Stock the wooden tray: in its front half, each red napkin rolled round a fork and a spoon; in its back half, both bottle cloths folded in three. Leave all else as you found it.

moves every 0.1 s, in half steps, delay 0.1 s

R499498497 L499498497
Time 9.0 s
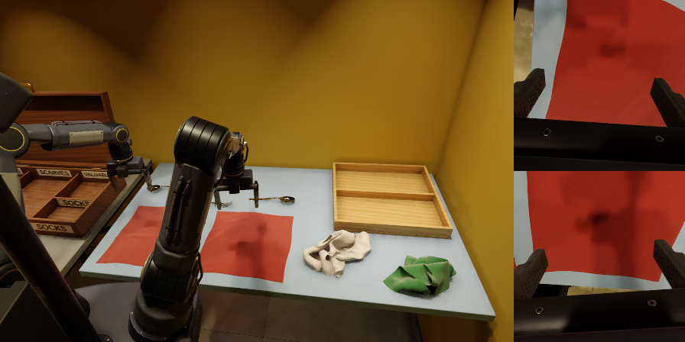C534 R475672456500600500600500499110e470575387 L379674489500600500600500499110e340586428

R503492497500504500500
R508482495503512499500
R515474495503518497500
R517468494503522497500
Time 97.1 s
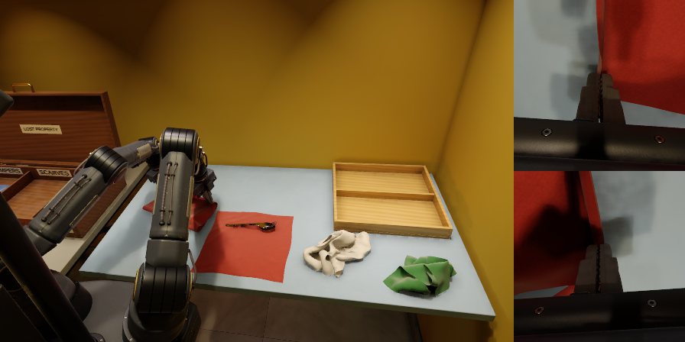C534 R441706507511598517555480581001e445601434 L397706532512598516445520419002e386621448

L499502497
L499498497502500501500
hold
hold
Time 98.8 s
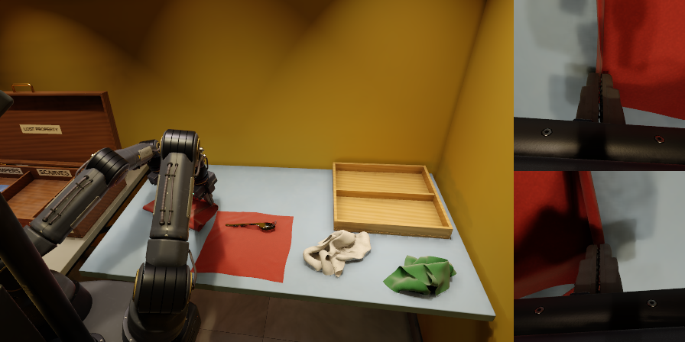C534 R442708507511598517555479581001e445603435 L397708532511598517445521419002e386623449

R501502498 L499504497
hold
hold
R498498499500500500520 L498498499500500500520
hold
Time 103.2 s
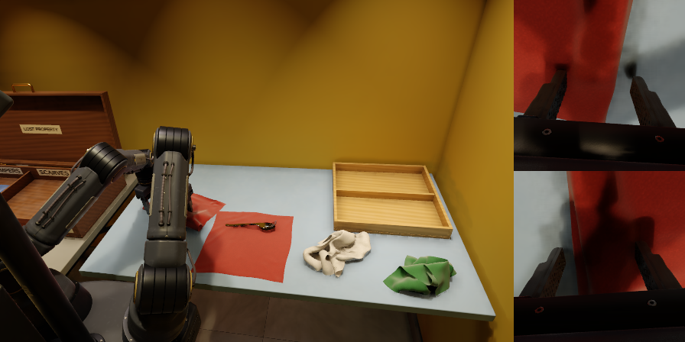C534 R418710488500600500546500589072e441600433 L387710504500600500454500411063e392613436

R499508497 L499508497
hold
hold
L500498500
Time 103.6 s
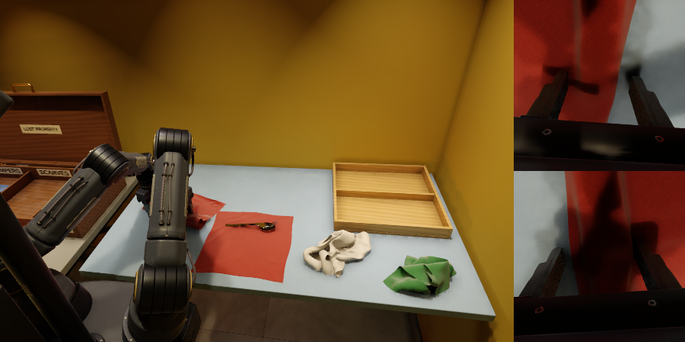C534 R418712488500600500546500589072e441601434 L387712504500600500454500411063e393613436

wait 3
R499498497500500500497 L501498498500500500497
R499498497500500500496
hold
hold
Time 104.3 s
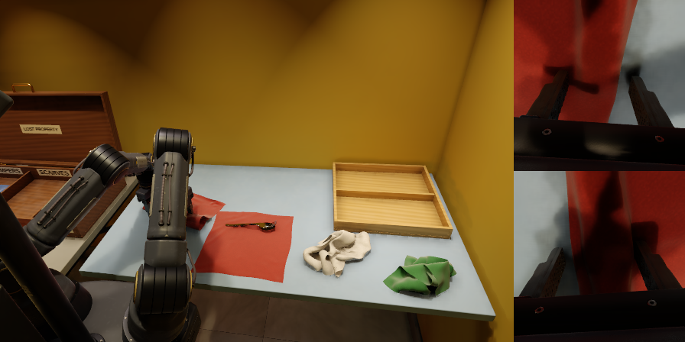C534 R418712487500600500546500589071e441601434 L388712504500600499454499411063e393613436

R500500500500500500497 L499498497500500500497
hold
R499498497500500500497 L498498499502500501497
R499498497
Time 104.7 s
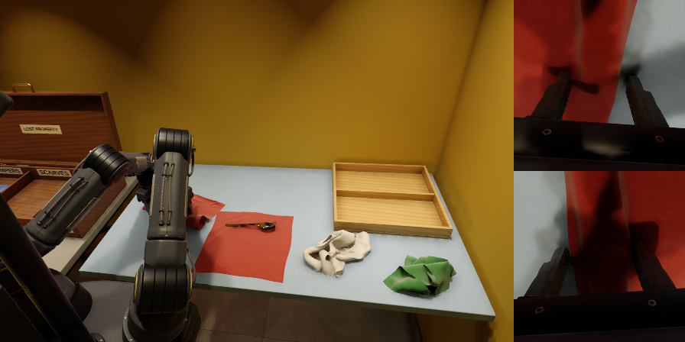C534 R418712488500600500546500589065e441601434 L388712504500600499454499411057e393613436

R499498497500500500497 L499498497500500500497
hold
R501500498500500500497 L501500498500500500497
hold
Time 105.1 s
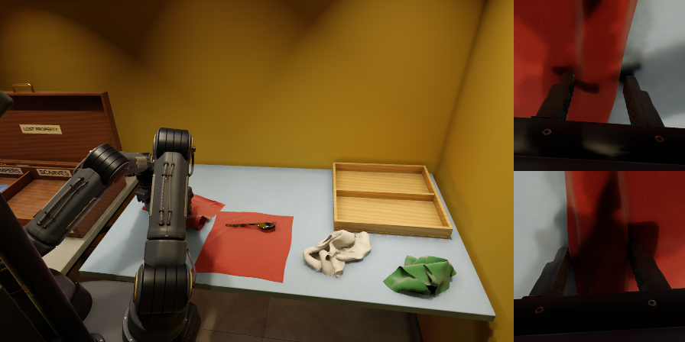C534 R418712488500600500546500589056e441601434 L387712504500600500454500411048e393613436

R500498500500500500497 L500498500501500498497
R498498499 L498498499
R499498497500500500497 L499498497500500500497
hold
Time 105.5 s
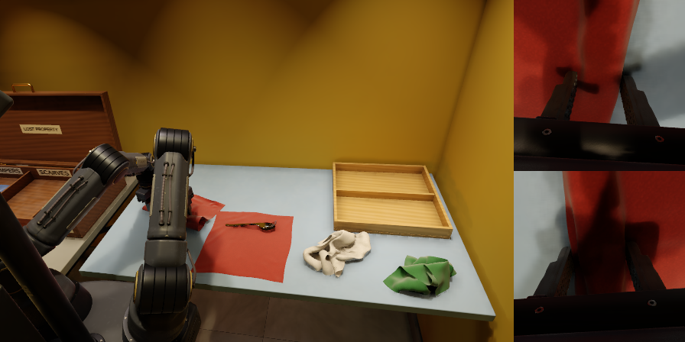C534 R418712488500600500546500589050e441601434 L387712504500600500454500411042e393613436

R501498498500500500497 L499498497500500500497
hold
R498500499500500500497 L498500499500500500497
hold
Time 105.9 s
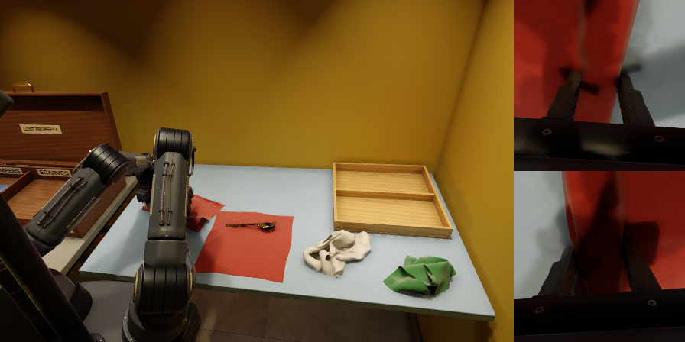C534 R418712488500600500546500589044e441601434 L387712504500600500454500411036e393613436

R499498497500500500497 L501498498500500500497
L501498498
R501498498502500501497 L501498498500500500497
hold
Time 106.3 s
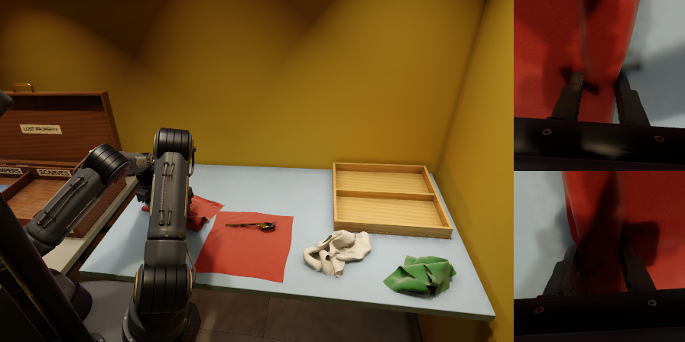C534 R418712488500600500546500589041e441601434 L388712504500600500454500411033e393613436

L498500499500500500497
hold
L499498497500500500497
hold
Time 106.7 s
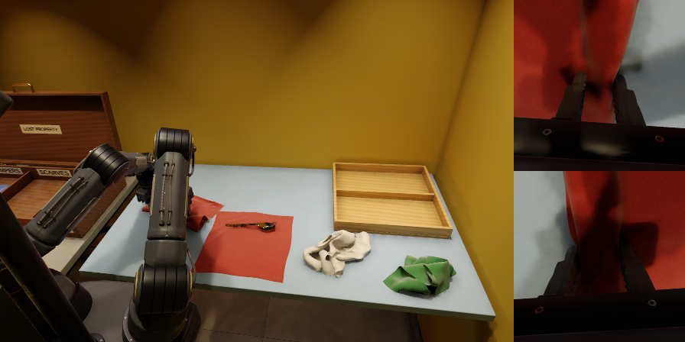C534 R418712488500600500546500589040e441601433 L387712504500600500454500411027e393613437

R499500497 L501498498500500500497
hold
L498500499502500501497
hold
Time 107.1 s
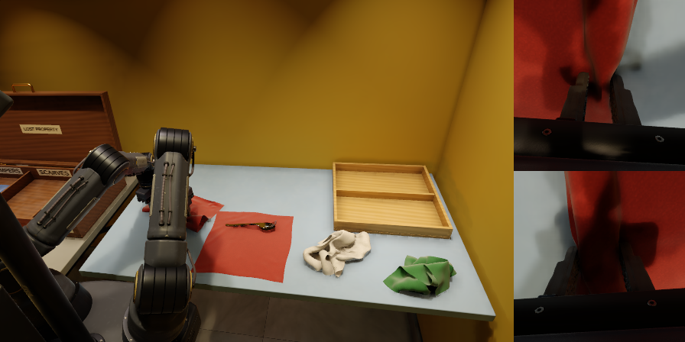C534 R418712488500600500546500589040e441601433 L388712504500600499454499411022e393613436

L499500497500500500497
hold
L501498498500500500497
hold
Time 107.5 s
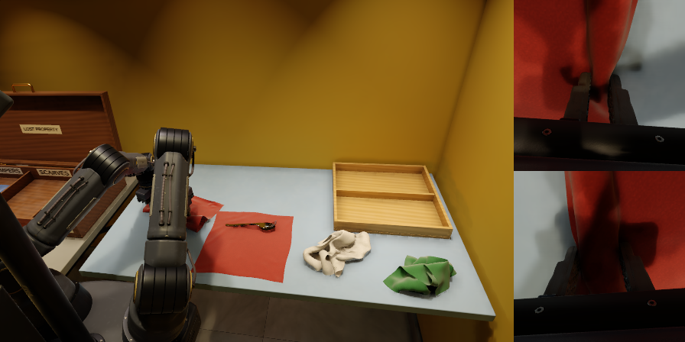C534 R418712488500600500546500589040e441601433 L387712504500600500454500411017e393613436

hold
R498500499500500500497 L498500499
R498500499500500500496
R499500497500500500508
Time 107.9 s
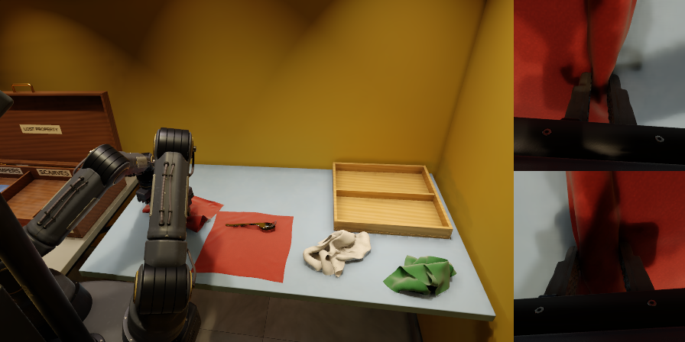C534 R418712488500600500546500589039e441601434 L388712504500600500454500411016e393613436

R501498498
R501498498500500500497
L499500497500500500497
L499498497500500500496
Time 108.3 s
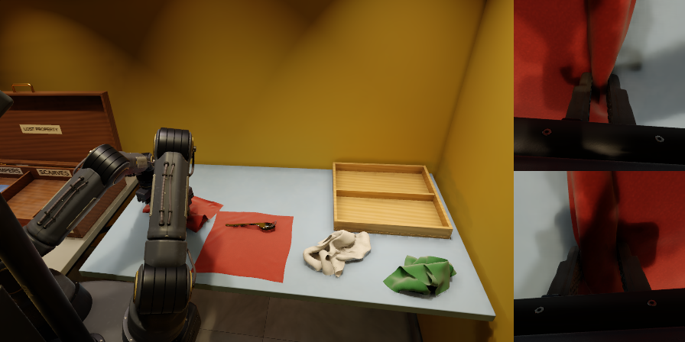C534 R418712488500600500546500589037e441601434 L387712504500600500454500411015e393613436

R498498499500500500497 L501498498500500500508
L501500498500500500497
R499500497500500500497
L498500499
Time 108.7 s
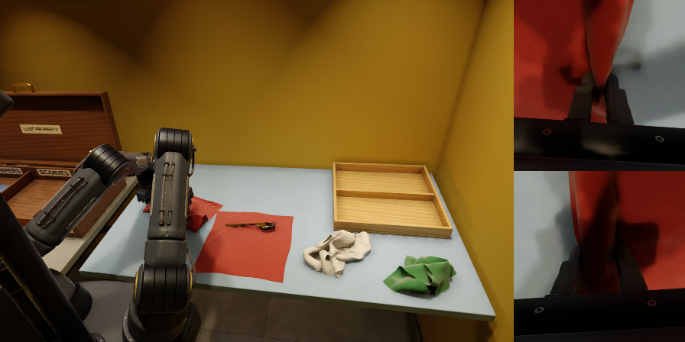C534 R418712488500600500546500589032e441601434 L388712504500600500454500411013e393613436

R501498498501500498497 L498498499500500500508
L498500499500500500497
R498498499500500500497
hold
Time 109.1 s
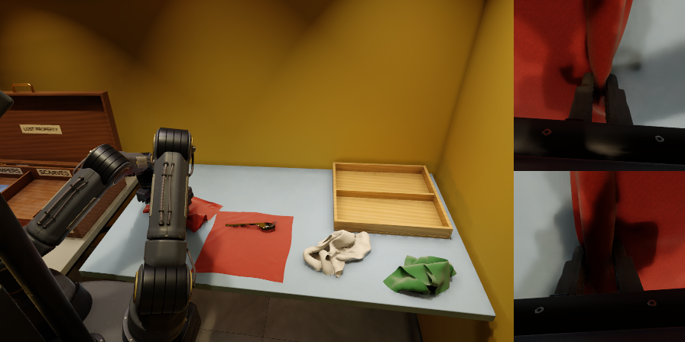C534 R418712488500600500546500589026e441601434 L388712504500600500454500411011e393613436

R501500498500500500497
L499500497
hold
R499498497500500500497 L499500497500500500496
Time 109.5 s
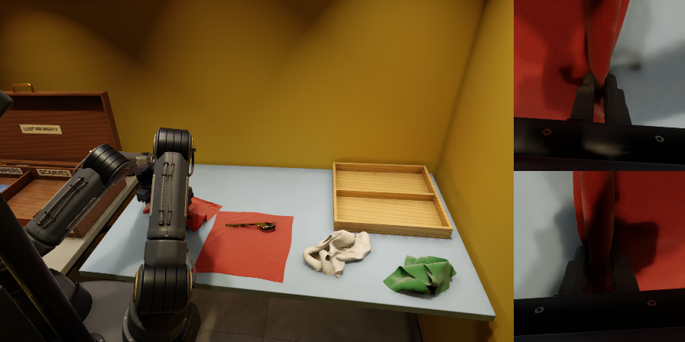C534 R418712488500600500546500589022e441601434 L388712504500600500454500411009e393613436

hold
hold
L500500500
hold
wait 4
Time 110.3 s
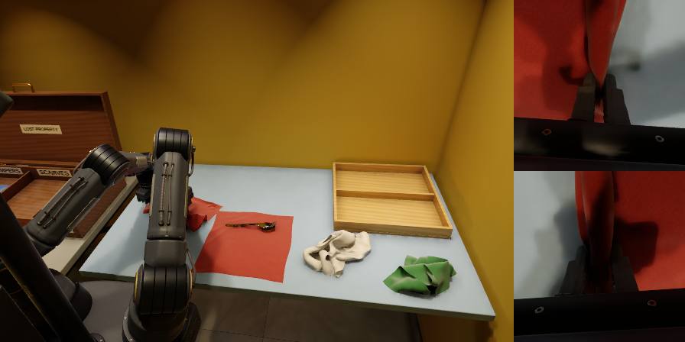C534 R418712488500600500547499588020e441601434 L387712504500600499454499411008e393613436

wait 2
R499490497500498500500 L498490499
R497476497 L497478497
R496460494500496500500 L496462492503496499500
R496450492500494500500 L495450490
R495446490500494500500 L493446485500494500500
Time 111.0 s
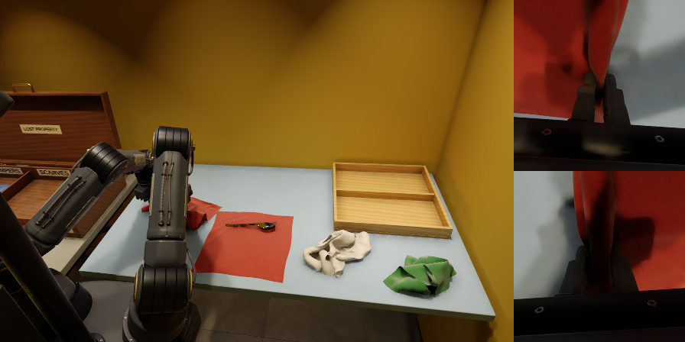C534 R417707487500600501545499589020e441598431 L387707503500600500455500411008e392610434

R493446485500494500500 L491448479500492500500
R491452478497492501500 L490452471500492500500
R491456473497490501500 L489456466500492500500
R490458469500490500500 L488458459500490500500
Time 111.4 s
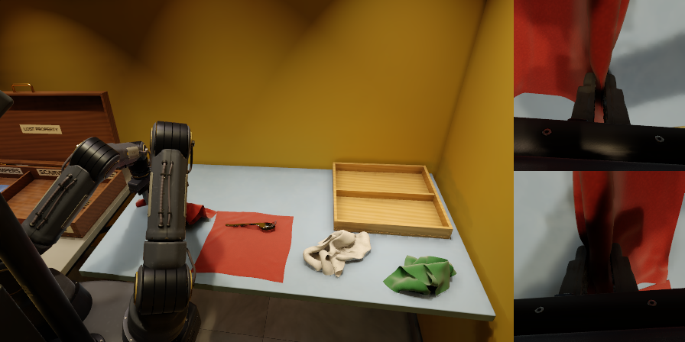C534 R416695484500600500540500591020e443591424 L385695498500600500460500409008e391601426

R490460464500490500500 L487460455500490500500
R491464462500490500500 L488464453500490500500
R489466462500490500500 L488466453500490500500
R489468460500490500500 L487468450500490500500e490468458
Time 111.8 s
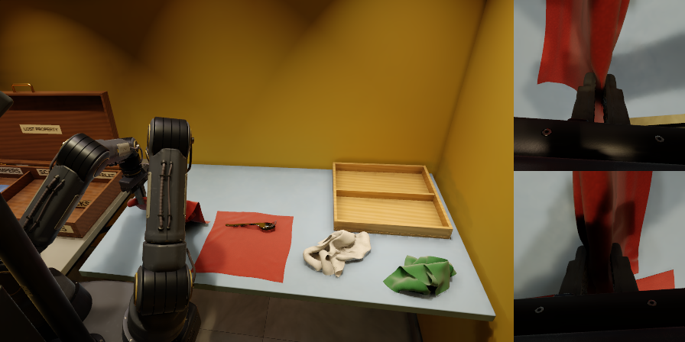C534 R414687476500600500534500594020e445585417 L382687488500600500466500406008e390594417

R489468460500490500500 L487468450500490500500e487468455
R489468460500492500500 L489468451500490500500
R489466460497492501500 L489466451500490500500
R490466458497490501500 L487466448500490500500
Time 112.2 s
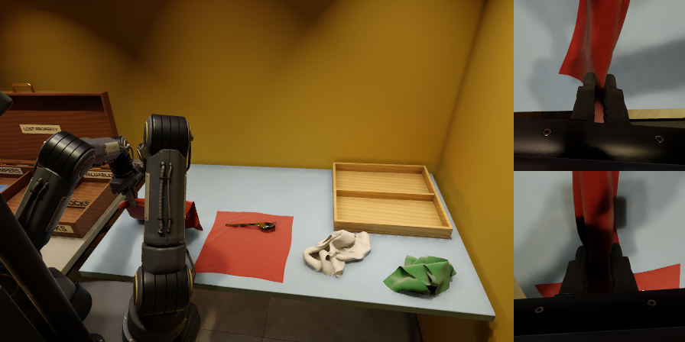C534 R412681468500600501528499596020e447581409 L379680478500600500473500404008e387587406

R490470458500490500500 L489470449500492500500
R490472458500490500500 L489472449500492500500
R489474460500492500500 L489474451500490500500
R491478467500494500500 L491480460499492502500
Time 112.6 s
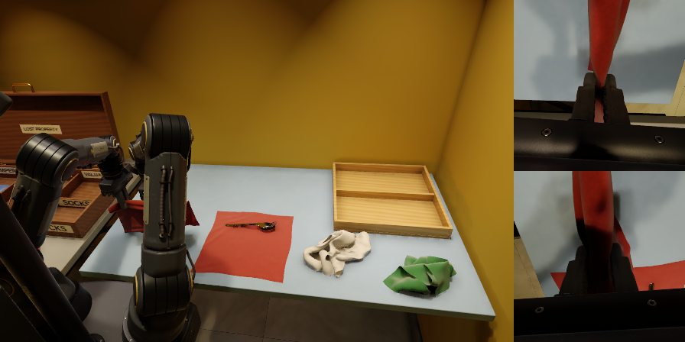C534 R410675460500600500522500598020e448578403 L377675468500600500478500403008e385584397

R494484476498494499500 L493484472499494502500
R497492486 L497492486
L500498496
hold
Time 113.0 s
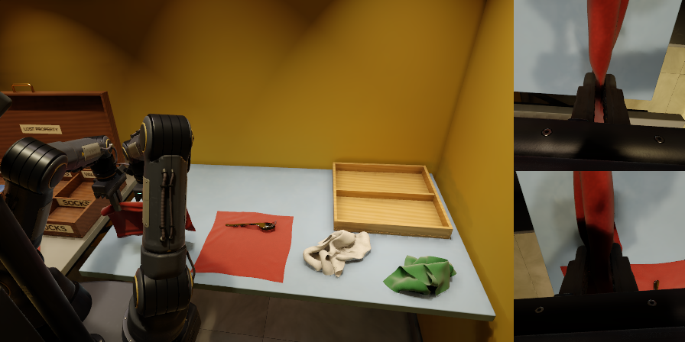C534 R409672455500600500518500598020e450576399 L375672462500600499482499402008e383582390

hold
hold
hold
hold
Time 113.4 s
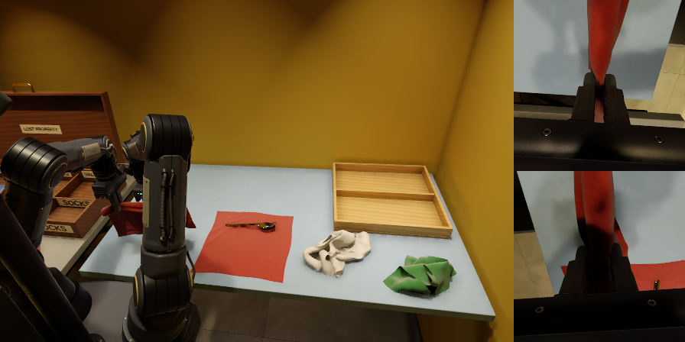C534 R409672455500600500518500598020e450576399 L375672462500600499482499402008e384582390

hold
hold
hold
R500502506502500501500 L502502507504500500500
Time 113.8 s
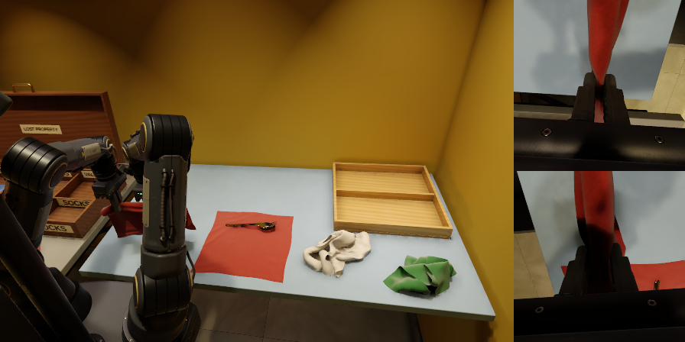C534 R409672455500600500518500598020e450576399 L375672462499600499482499402008e384582390

R502506518506500500500 L504506518507500498500
R503514531509498499500e488502510 L505512532510498497500
R505518538511498498500 L507518539511498498500
R506522541513500499500 L508524541514498497500
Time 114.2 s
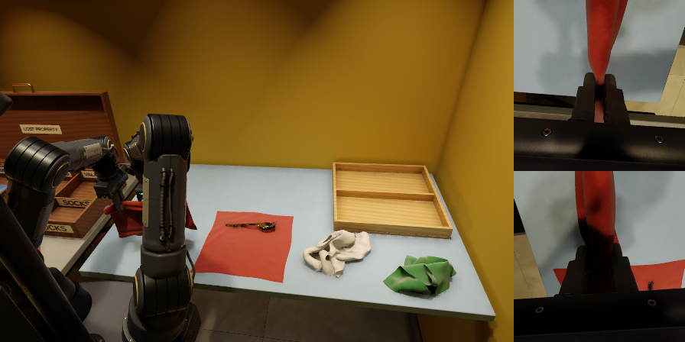C534 R410673459501600504518496598020e448577401 L376673466500600503481503402008e384583392

R507526539513500499500 L509526540514500497500
R505530538511500498500 L507528539514500497500
R504532536511500498500 L506530536513498499500
R504534534513500499500 L504534534511498498500
